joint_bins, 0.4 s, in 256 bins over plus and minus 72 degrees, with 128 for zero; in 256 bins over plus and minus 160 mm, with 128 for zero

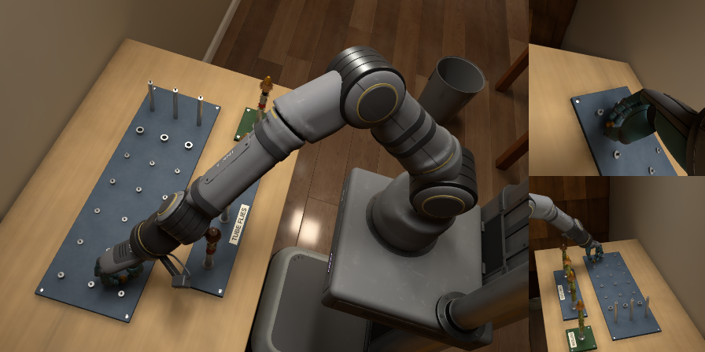R joints -4 43 30 97 -74 17 62, 532 257 17, 0 0 -100, 91 43 0, 14, tips 12 26 105, 20 52 106, 6 53 105. Torso joints 509. Base. Camera 345 479 802, 0 -55 -84, -95 -25 16

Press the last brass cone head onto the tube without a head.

128 128 128 128 128 128 127 0 128 136 128 128 120 128 128 122 128 128 128 128 128
